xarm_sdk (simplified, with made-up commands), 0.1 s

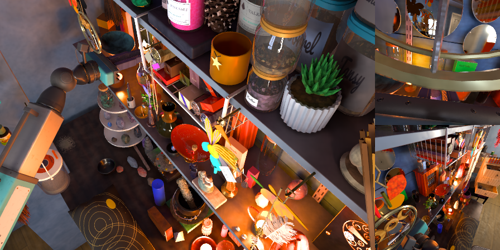R 934 30 571, 93 -32 -17, -32 -95 0, 20. Camera 296 -556 1274, 52 33 -79, 53 -85 0
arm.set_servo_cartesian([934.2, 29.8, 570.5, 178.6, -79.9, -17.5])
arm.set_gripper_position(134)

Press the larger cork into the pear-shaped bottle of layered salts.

arm.set_servo_cartesian([933.8, 29.9, 570.1, 179.2, -80.1, -18.1])
arm.set_gripper_position(2)
